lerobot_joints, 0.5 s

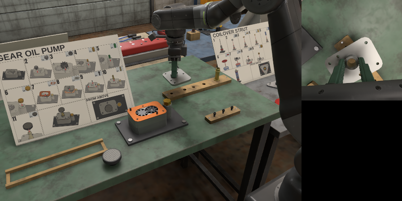R joints -14 39 64 -1 77 -41, 634 70 948, 1 -1 -100, 81 -58 1, 29. Torso joints 352. Camera -122 593 1401, 74 -40 -54, -49 -87 -3
{"j1.pos": -13.7, "j2.pos": 38.6, "j3.pos": 64.1, "j4.pos": -0.6, "j5.pos": 76.6, "j6.pos": -40.5, "grip.pos": 27, "t1.pos": 351.8}

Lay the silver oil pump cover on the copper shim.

{"j1.pos": -24.2, "j2.pos": 33.3, "j3.pos": 67.3, "j4.pos": 3.3, "j5.pos": 81.7, "j6.pos": -80.0, "grip.pos": 17, "t1.pos": 351.9}
